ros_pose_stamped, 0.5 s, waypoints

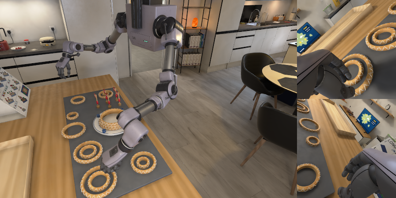R 471 -401 1036, 0 0 -100, 91 42 0, 23, tips 15 28 124, 22 66 125, 5 66 125, -11 40 66, -27 38 59. L 596 439 931, 0 0 -100, -90 44 0, 19, tips 15 -30 125, 22 -64 126, 5 -64 125, -11 -40 66, -27 -38 59. Base. Camera 809 901 1583, -57 -64 -53, -75 66 1
right_pose: {position: {x: 0.4711, y: -0.4009, z: 1.0356}, orientation: {x: 0.537, y: 0.844, z: 0.001, w: 0.002}}
right_gripper: {position: 0.0230}
right_thumb: {thumb_x: 0.0153, thumb_y: 0.0277, thumb_z: 0.1243}
right_index: {index_x: 0.0221, index_y: 0.0658, index_z: 0.1252}
right_middle: {middle_x: 0.0050, middle_y: 0.0657, middle_z: 0.1249}
right_ring: {ring_x: -0.0113, ring_y: 0.0404, ring_z: 0.0658}
right_little: {little_x: -0.0271, little_y: 0.0376, little_z: 0.0594}
left_pose: {position: {x: 0.5961, y: 0.4391, z: 0.9315}, orientation: {x: -0.531, y: 0.848, z: -0.001, w: 0.001}}
left_gripper: {position: 0.0188}
left_thumb: {thumb_x: 0.0155, thumb_y: -0.0301, thumb_z: 0.1250}
left_index: {index_x: 0.0219, index_y: -0.0637, index_z: 0.1256}
left_middle: {middle_x: 0.0050, middle_y: -0.0640, middle_z: 0.1253}
left_ring: {ring_x: -0.0113, ring_y: -0.0402, ring_z: 0.0657}
left_little: {little_x: -0.0271, little_y: -0.0377, little_z: 0.0591}
base: {forward: 0.0000, left: 0.0000, turn_left: 0.000}

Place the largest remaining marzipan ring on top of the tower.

right_pose: {position: {x: 0.4706, y: -0.4008, z: 1.0356}, orientation: {x: 0.537, y: 0.844, z: 0.001, w: 0.002}}
right_gripper: {position: 0.0232}
right_thumb: {thumb_x: 0.0154, thumb_y: 0.0271, thumb_z: 0.1242}
right_index: {index_x: 0.0225, index_y: 0.0658, index_z: 0.1252}
right_middle: {middle_x: 0.0050, middle_y: 0.0658, middle_z: 0.1249}
right_ring: {ring_x: -0.0114, ring_y: 0.0404, ring_z: 0.0659}
right_little: {little_x: -0.0273, little_y: 0.0377, little_z: 0.0592}
left_pose: {position: {x: 0.5879, y: 0.4444, z: 0.8761}, orientation: {x: -0.531, y: 0.848, z: -0.001, w: 0.001}}
left_thumb: {thumb_x: 0.0154, thumb_y: -0.0301, thumb_z: 0.1250}
left_index: {index_x: 0.0221, index_y: -0.0637, index_z: 0.1257}
left_middle: {middle_x: 0.0050, middle_y: -0.0635, middle_z: 0.1253}
left_ring: {ring_x: -0.0115, ring_y: -0.0402, ring_z: 0.0658}
left_little: {little_x: -0.0272, little_y: -0.0379, little_z: 0.0586}
base: {forward: 0.0005, left: -0.0001, turn_left: 0.000}
